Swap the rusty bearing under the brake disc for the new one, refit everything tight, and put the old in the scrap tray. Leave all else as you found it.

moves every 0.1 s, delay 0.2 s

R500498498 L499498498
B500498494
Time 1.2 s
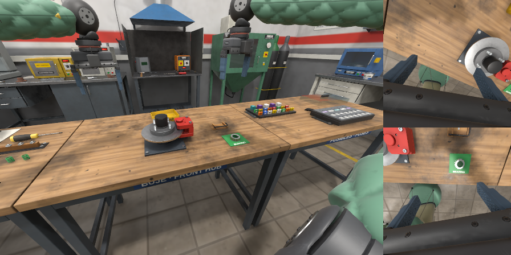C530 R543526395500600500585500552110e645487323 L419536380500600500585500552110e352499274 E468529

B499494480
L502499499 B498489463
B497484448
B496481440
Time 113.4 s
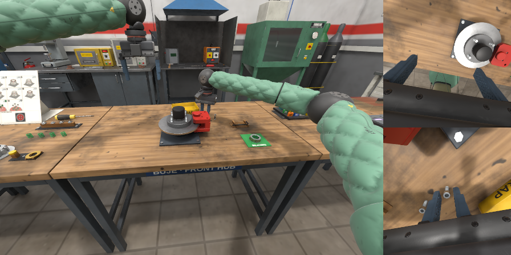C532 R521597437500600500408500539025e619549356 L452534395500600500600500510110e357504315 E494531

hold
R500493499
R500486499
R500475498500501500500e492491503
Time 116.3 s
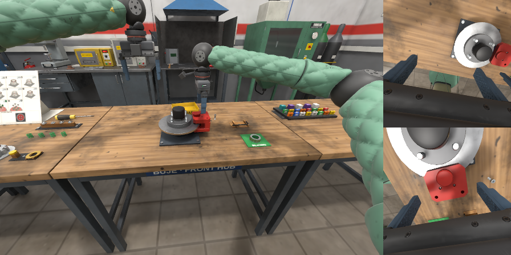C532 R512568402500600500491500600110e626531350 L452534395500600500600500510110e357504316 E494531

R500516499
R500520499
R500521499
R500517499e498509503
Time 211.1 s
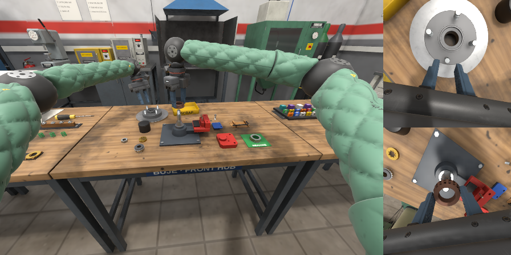C532 R486563400500600500564500577049e605524358 L428586458524595480436500423030e386531344 E494531

R527510536
R529516540e505516502
R529519540e504516502
R530521541e502518503
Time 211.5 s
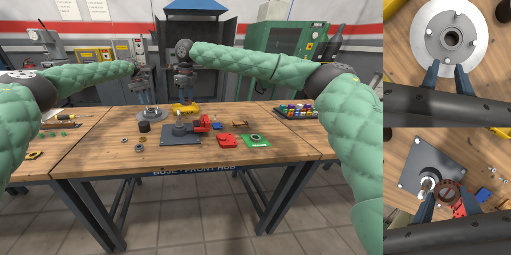C532 R496566413500600500564500577049e608527357 L428586458524595480436500423030e386531344 E494531

R529522540e498519505
R528524539e497519505
R528526539e495521506
R528527539e492520507
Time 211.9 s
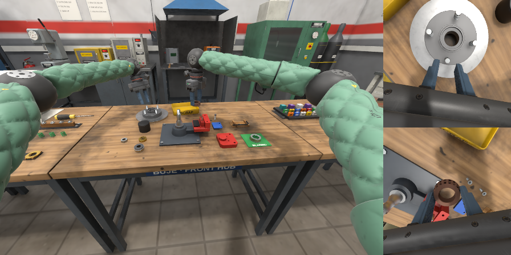C532 R508576431500600500564500577049e611532357 L428585458524595480436500423030e386531344 E494531

R527529538e491522507
R525529534e488520508
R520528528
R514526519
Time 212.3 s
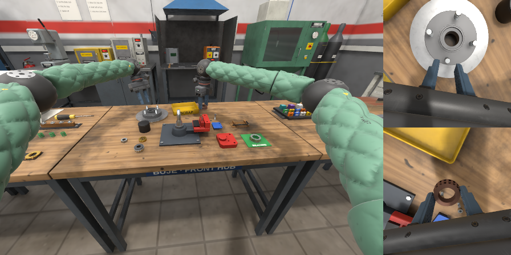C532 R520589447500600500564500577049e611539358 L428585458524595480436500423030e386531344 E494531

R508522511
R503516504500500500500
R501511500
R499504499
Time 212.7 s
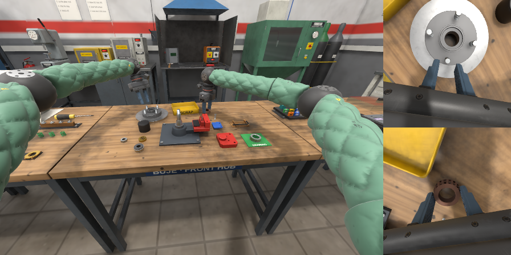C532 R525599455500600500564500577049e610545359 L428585458524595480436500423030e385530343 E494531

hold
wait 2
R500500499500500500515
hold
hold
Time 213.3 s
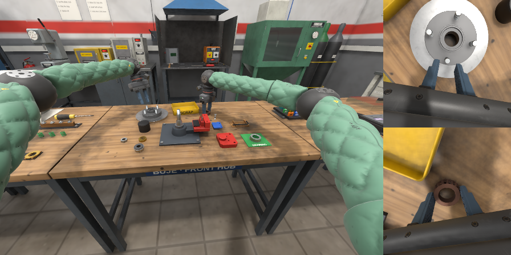C532 R525601455500600500564500577049e610547360 L428585458524595480436500423030e386530344 E494531

hold
hold
hold
hold
R500492499
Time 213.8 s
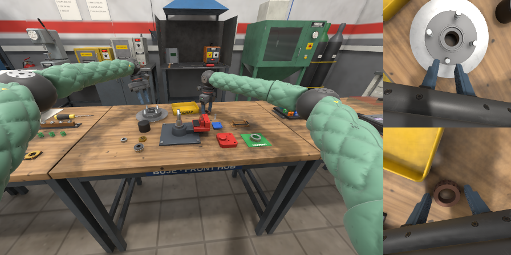C532 R525602455500600500564500577064e610547360 L428585458524595480436500423030e386530344 E494531

R500485498
R501476496e492491502
R504470493500501500508
R512468483500503500500
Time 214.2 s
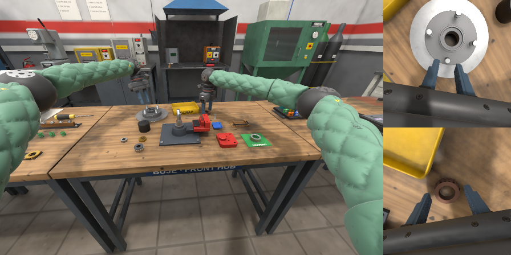C532 R525598455500600500564500577064e610546359 L428585458524595480436500423030e386530343 E494531

R520473473500504500500
R527479464500504500500
R530485459500504500500e537499481
R532491456500505500500e538500479
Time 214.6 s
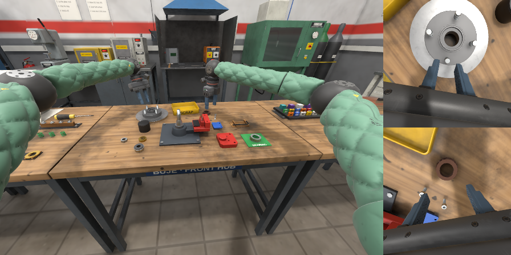C532 R532587447500600500567500574072e617540356 L428585458524595480436500423030e386530344 E494531

R532494455500505500500e538502477
R532499454499505500500e538507475
R532500454499505500500e536506474
R533503454499504500500e536508472
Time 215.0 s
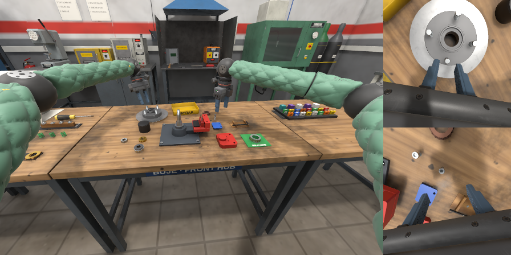C532 R545584429500600501572499570072e636539345 L428585458524595480436500423030e385531344 E494531

R533503454499504500500e535510471
R532505455499505500500e533510470
R531507455499505500500e531509469
R531509455499505500500
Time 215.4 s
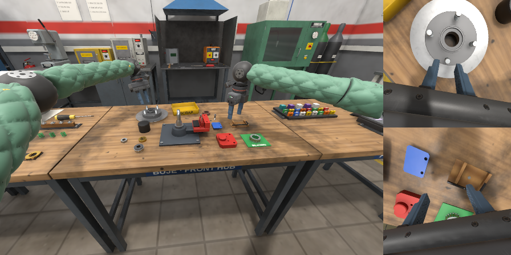C532 R558586410500600501576500565072e653541331 L428585458524595480436500423030e385531344 E494531

R529509458499504500500
R525510464499504500500
R521510470500504500500
R514509479500503500500
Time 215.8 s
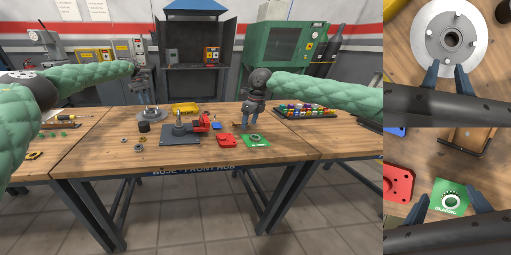C532 R571590393500600500580500559072e668545315 L428585458524595480436500423030e385531344 E494531

R507508487
R502504494
hold
R500498499
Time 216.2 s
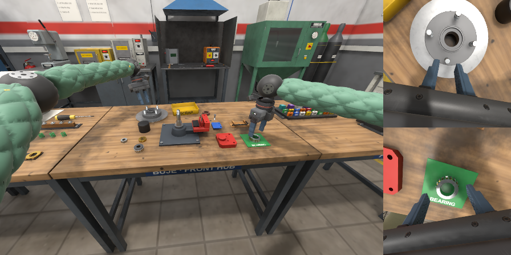C532 R576594385499600500582500557072e674548306 L428585459524595480436500423030e385531345 E494531

hold
hold
hold
R498498499
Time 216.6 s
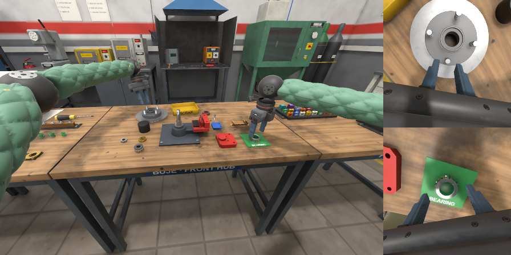C532 R577594385500600500582500557072e675548305 L428585458524595480436500423030e385531345 E494531

hold
R498498499
hold
hold
hold
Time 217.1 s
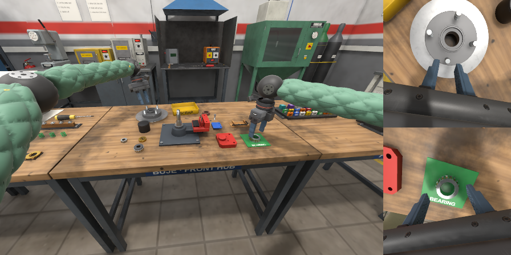C532 R576594385500600500582500557072e675548305 L428585458524595480436500423030e386531345 E494531

R500502499500501499500
R500507499e496500506
R500510499
R499510499500500500500
R499510498
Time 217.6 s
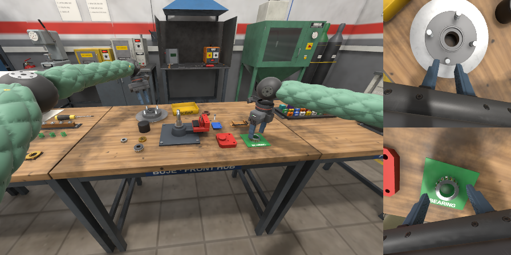C532 R576596385500600500583500556072e674548306 L428585458524595480436500423030e385531345 E494531

R499508499
R500503499
hold
hold
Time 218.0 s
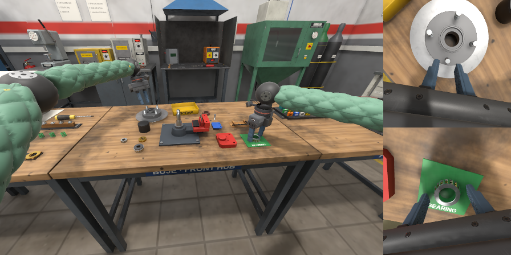C532 R576601385500600500583500556072e675549306 L428585458524595480436500423030e385531345 E494531

R499498499500500500460
R499498499500500500460
R499498499500500500460
R499498499500500500460
R499498499500500500490
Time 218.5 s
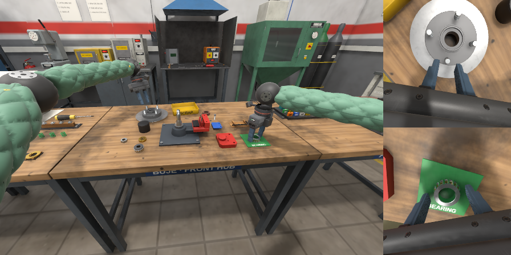C532 R577601385500600500583500556057e675550305 L428585458524595480436500423030e385531345 E494531

R499498499500500500490
R499498499500500500490
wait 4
R499492499
R498486499
R491479500500499500500
R482475501500498500500
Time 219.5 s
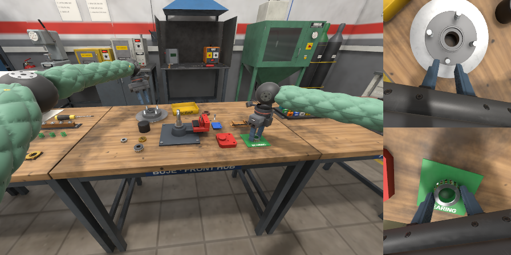C532 R576600385500600500583500556051e675549305 L428585458524595480436500423030e385531345 E494531

R469473504500497499500e479487529
R459474505500496499500e472484536
R451474506500496500500
R448474506501495501500
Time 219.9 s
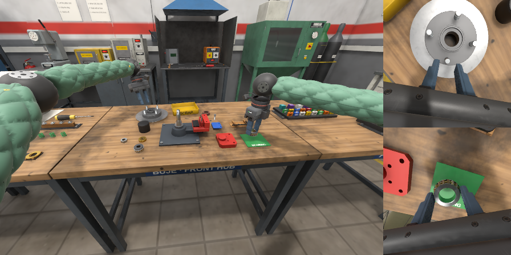C532 R569591386500600499582500558051e670546311 L427585458524595480436500423030e385531345 E494531

R447476506501495501500
R447477506500496500500e460487539
R446478506500496500500e457485538
R446479507500496500500e456487536
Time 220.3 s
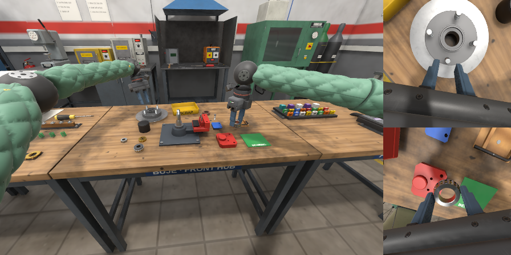C532 R549581389500600500577500563051e658539326 L428585458524595480436500423030e386531344 E494531

R446481507500496500500e453489535
R446482506500496500500e453489532
R445482506501495500500e450490531
R446482507501495501500e451492528
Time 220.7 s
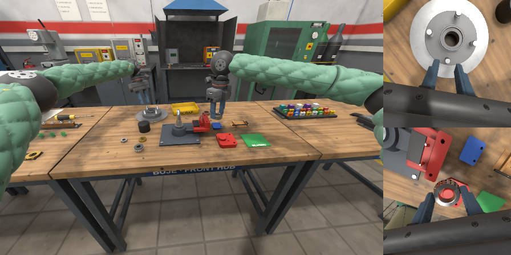C532 R527573393500600499574500568051e641532340 L428585458524595480436500423030e386531344 E494531

R446483507501495501500e448493527
R447485506500496500500e449493524
R452489505500496500500e452496521
R460493504501496500500e459500517
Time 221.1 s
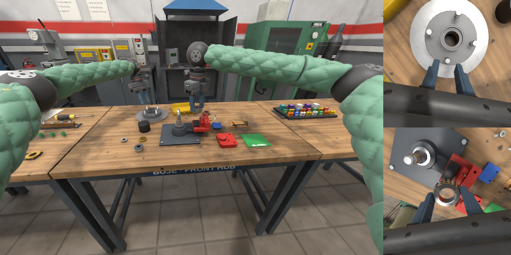C532 R504567396500600500569500573051e621527351 L428585458524595480436500423030e386531344 E494531

R472497503501497501500e471503512
R483500502500498501500
R494500500
R499500499
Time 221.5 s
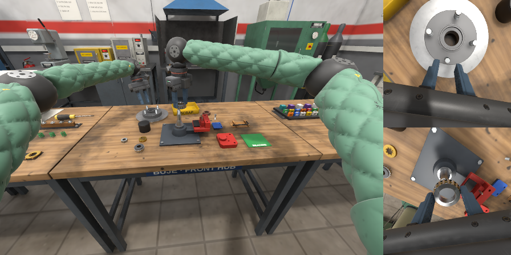C532 R487564398500600500565500576051e606524357 L428586458524595480436500423030e386531344 E494531

hold
hold
hold
hold
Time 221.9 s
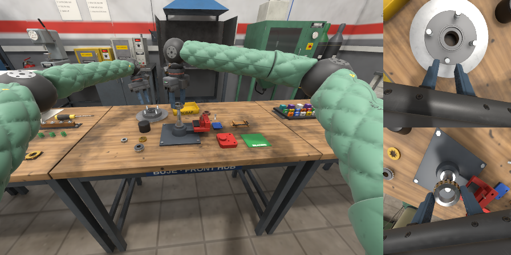C532 R485565399500600500564500577051e604524358 L428585458524595480436500423030e386531344 E494531

R501498499
R502498499
R502498499
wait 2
R501503499
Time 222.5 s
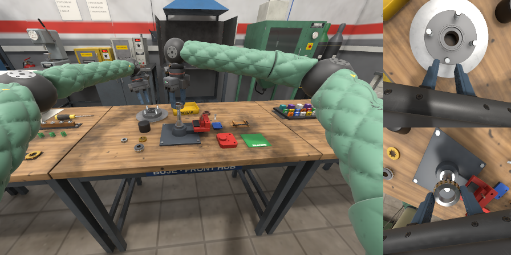C532 R486565399500600500564500577051e605525358 L428585458524595480436500423030e386531344 E494531

R501509499501500499500
R500517499
R500523499
R500528499
R501529499e498519505
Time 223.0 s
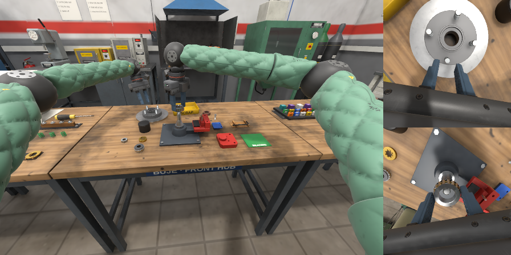C532 R486569399501600500564499577051e605526358 L428585458524595480436500423030e386531344 E494531

R501524499e498515504
R500519499e497514504
R500514498e496513504
R500511498e497511503
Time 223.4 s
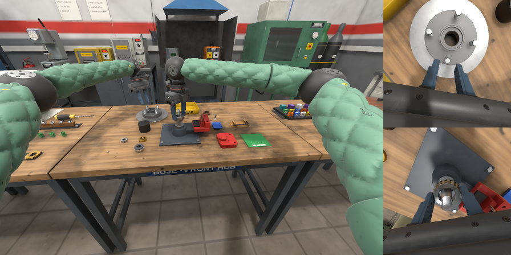C532 R486581399501600500564499577051e606532359 L428585458524595480436500423030e386531344 E494531

R500508499e497510503
R500507499e497510503
R501504499e496508503
Re497506502
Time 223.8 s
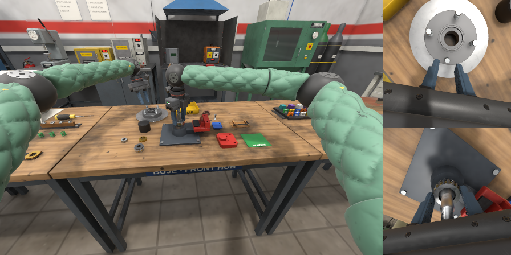C532 R486587399501600500564499577051e606535360 L428585458524595480436500423030e386531344 E494531

hold
hold
R501499499500500500513
hold
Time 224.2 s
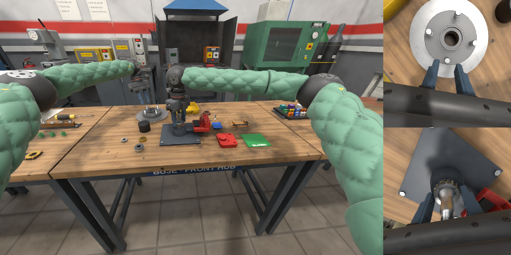C532 R486588399500600500564500577051e606535360 L428585458524595480436500423030e386531344 E494531

hold
R500499499
hold
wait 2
R501493499
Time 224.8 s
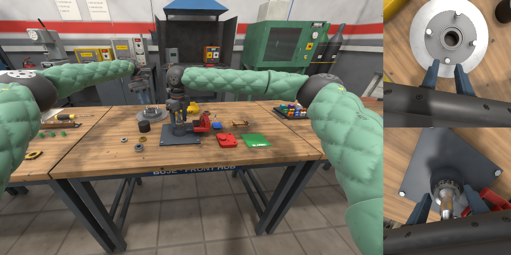C532 R486588399500600500564500577064e606536360 L428585458524595480436500423030e386531344 E494531

R501486499
R500477499
R500469499
R500461499e494485499
R500460499e493484499
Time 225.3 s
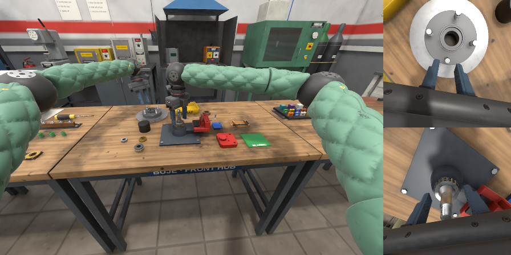C532 R486584399500600500564500577064e606534359 L428585458524595480436500423030e386531344 E494531

R499464500e492488500
R498472502500500501467e491493501
R492482509502500502500
R486491516503500503500
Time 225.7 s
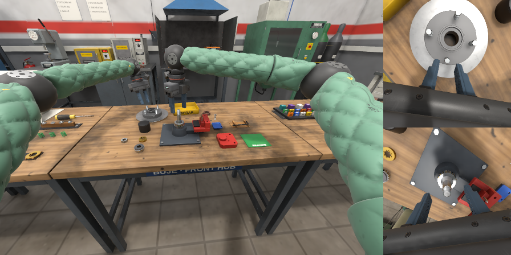C532 R486568399500600500564500577064e605526358 L428585458524595480436500423030e386531344 E494531

R478500524504500505500
R472507531505500506500
R469513535505500506500e469516513
R467516537505500506500e468517512
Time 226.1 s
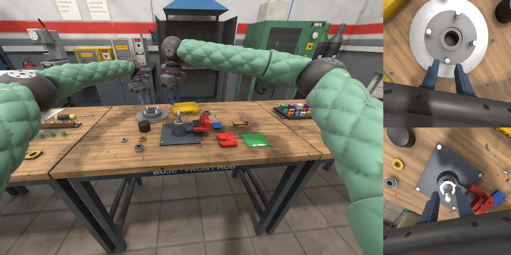C532 R480564406496600504564500577031e600525360 L428585458524595480436500423030e386531344 E494531

R467518538506500507500e467520512
R468520537506500507500e468522511
R470522535505500506500
R472522532505500506500
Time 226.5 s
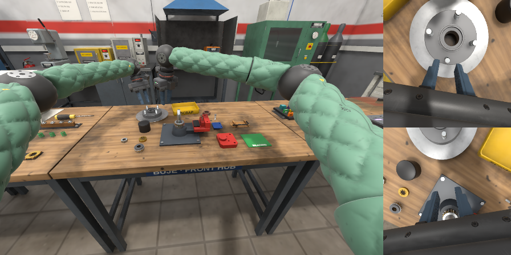C532 R466571421487599510564500577031e588530364 L428585458524595480436500423030e386531344 E494531

R475521528505500505500
R481518522505500504500
R487514514503500503500
R492510508502500503500
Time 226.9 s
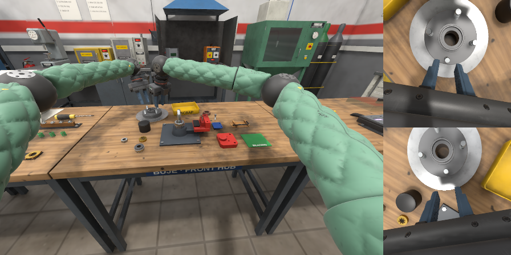C532 R454580435479596517564500577031e578537367 L428585458524595480436500423030e386530344 E494531

hold
R500501500
hold
hold
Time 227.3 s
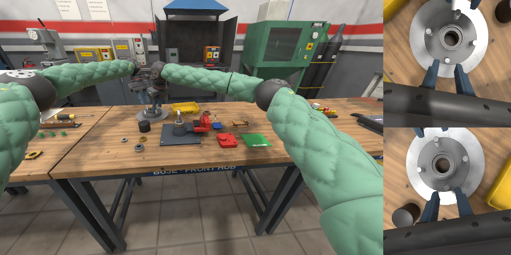C532 R450585440476595519564500577031e574541368 L428585458524595480436500423030e386530344 E494531

R500503500 L502503498
R498508501e489507502 L504508496
R497513502 L505514495
R496514502 L505515495
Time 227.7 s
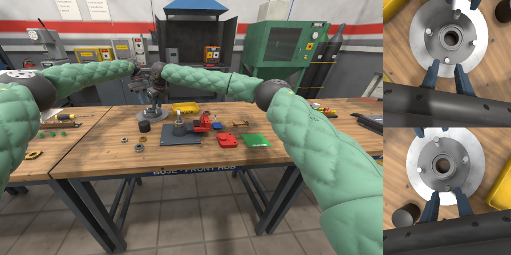C532 R450586440476595520564500577031e574542368 L428586458524595480436500423030e386531344 E494531

R497514502 L505513496
R498509502 L504509497
R500503500 L502504497
hold
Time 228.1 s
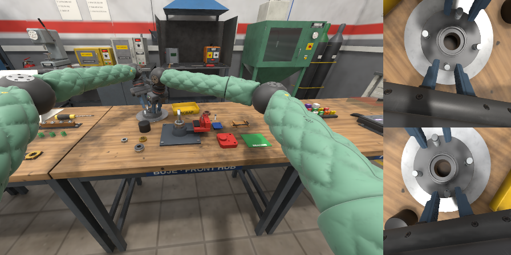C532 R448593441476595519564500577031e572544368 L430592456524595480436500423030e384533343 E494531

L501498498
hold
R501499499500500500469 L501498499500500501470
L501498499
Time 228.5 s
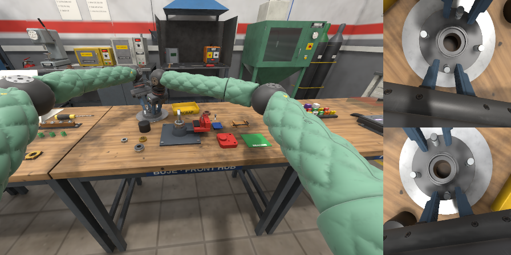C532 R448594441476595520564500577031e572545369 L431594456524595480436500423030e384534343 E494531

hold
hold
hold
hold
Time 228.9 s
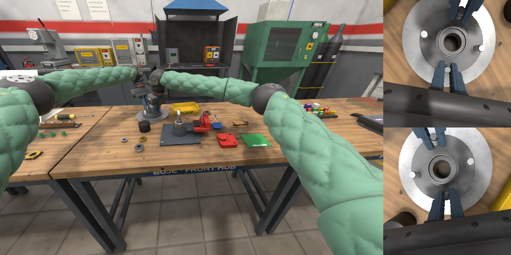C532 R448594442476595520564500577011e572545368 L431594456523595480436500423011e384533343 E494531

R501498499
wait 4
L503498499
hold
hold
R501494499500500500500 L503494498
R501490499 L503490498
R501484499 L503485498
R501478497 L504478497
